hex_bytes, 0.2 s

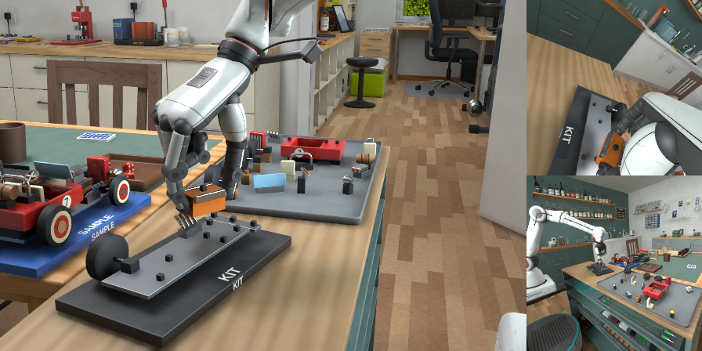R -82 278 795, 0 100 3, -76 2 -64, 35, tips 21 28 176, 20 103 177, 9 64 89, -15 61 79, -31 60 72. Base. Camera 1137, 0 30 95, 100 -1 0

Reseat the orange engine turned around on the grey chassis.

7FD8038828097EE5AEDB07F28037F9800800800800800800800800800800800800800800800
